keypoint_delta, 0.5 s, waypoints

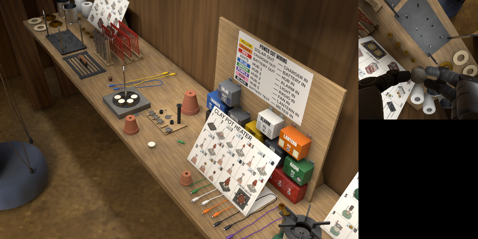R -722 1167 2751, 2 100 6, -98 1 17, 28, tips 0 -27 159, 15 23 160, -15 23 160. Base. Camera 1439, 1 63 78, 100 -1 0

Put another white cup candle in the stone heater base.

R501499498485500503514500498t500507498i500493497m500494498 B494445500
